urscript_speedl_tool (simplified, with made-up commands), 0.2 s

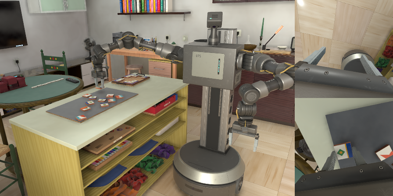R -390 578 1884, -1 100 0, 86 0 -51, 49. L 468 689 1128, 0 100 0, -83 0 56, 110. Base. Camera 1375, -1 34 94, 100 3 0

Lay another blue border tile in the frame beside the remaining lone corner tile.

right: speedl(in_tool([0.140, 0.042, -0.023, 0.00, 0.00, 0.00]), a=5)
right: rq_move(165)
left: speedl(in_tool([0.000, 0.000, 0.000, 0.00, 0.00, 0.00]), a=5)
left: rq_move(0)
set_base([0.000, 0.000, 0.00])
